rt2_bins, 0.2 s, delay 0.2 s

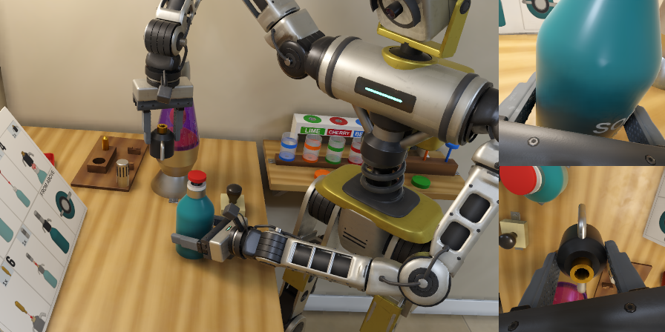R 322 -362 250, -1 -2 -100, 90 -43 0, 51. L 315 -273 52, 18 -96 -23, -98 -18 0, 82. Base. Camera 901 313 728, -68 -52 -52, -65 75 11

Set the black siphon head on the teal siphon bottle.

0 124 145 128 127 128 129 150 128 128 128 128 128 128 93 128 128 128
